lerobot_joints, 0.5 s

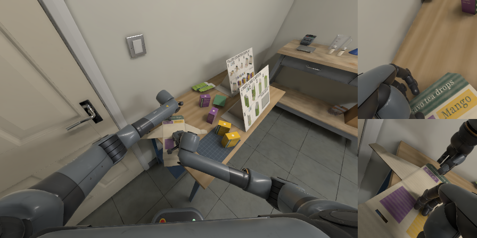R joints 19 31 -59 112 2 -70 55, 478 -14 18, 0 0 -100, 96 28 0, 65, tips 16 6 124, 27 87 125, 6 86 124, -16 90 121. L joints 53 12 -49 56 31 -69 50, 683 31 31, -24 -3 -97, -97 -4 24, 17, tips 17 -23 108, 26 -69 109, 6 -44 75, -13 -40 67. Torso joints 687. Base. Camera 127 -4 639, 66 -3 -75, -4 -100 0
{"right_j1.pos": 19.0, "right_j2.pos": 31.2, "right_j3.pos": -58.9, "right_j4.pos": 112.1, "right_j5.pos": 2.4, "right_j6.pos": -69.8, "right_j7.pos": 54.8, "right_grip.pos": 67, "right_thumb_x.pos": 16.1, "right_thumb_y.pos": 5.5, "right_thumb_z.pos": 123.6, "right_index_x.pos": 27.3, "right_index_y.pos": 87.3, "right_index_z.pos": 124.7, "right_middle_x.pos": 5.6, "right_middle_y.pos": 85.8, "right_middle_z.pos": 124.0, "right_ring_x.pos": -16.5, "right_ring_y.pos": 90.3, "right_ring_z.pos": 121.1, "left_j1.pos": 52.5, "left_j2.pos": 12.1, "left_j3.pos": -48.8, "left_j4.pos": 56.1, "left_j5.pos": 30.6, "left_j6.pos": -69.4, "left_j7.pos": 49.6, "left_grip.pos": 17, "left_thumb_x.pos": 17.5, "left_thumb_y.pos": -23.3, "left_thumb_z.pos": 107.9, "left_index_x.pos": 26.0, "left_index_y.pos": -68.7, "left_index_z.pos": 108.5, "left_middle_x.pos": 5.6, "left_middle_y.pos": -43.8, "left_middle_z.pos": 75.1, "left_ring_x.pos": -13.1, "left_ring_y.pos": -40.1, "left_ring_z.pos": 67.2, "t1.pos": 686.5, "forward.pos": 0.0, "left.pos": 0.0, "turn_left.pos": 0.0}

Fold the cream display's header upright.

{"right_j1.pos": 18.7, "right_j2.pos": 31.0, "right_j3.pos": -59.5, "right_j4.pos": 110.4, "right_j5.pos": 1.9, "right_j6.pos": -68.9, "right_j7.pos": 55.2, "right_grip.pos": 71, "right_thumb_x.pos": 16.7, "right_thumb_y.pos": 4.4, "right_thumb_z.pos": 123.8, "right_index_x.pos": 27.3, "right_index_y.pos": 89.1, "right_index_z.pos": 124.7, "right_middle_x.pos": 5.6, "right_middle_y.pos": 89.6, "right_middle_z.pos": 124.9, "right_ring_x.pos": -16.9, "right_ring_y.pos": 90.5, "right_ring_z.pos": 121.1, "left_j1.pos": 50.6, "left_j2.pos": 16.1, "left_j3.pos": -45.6, "left_j4.pos": 69.8, "left_j5.pos": 30.3, "left_j6.pos": -79.5, "left_j7.pos": 50.9, "left_grip.pos": 12, "left_thumb_x.pos": 17.0, "left_thumb_y.pos": -22.6, "left_thumb_z.pos": 107.8, "left_index_x.pos": 25.1, "left_index_y.pos": -59.7, "left_index_z.pos": 105.4, "left_middle_x.pos": 5.6, "left_middle_y.pos": -43.7, "left_middle_z.pos": 74.9, "left_ring_x.pos": -13.1, "left_ring_y.pos": -39.9, "left_ring_z.pos": 67.2, "t1.pos": 685.6, "forward.pos": -0.1, "left.pos": 0.0, "turn_left.pos": 0.0}
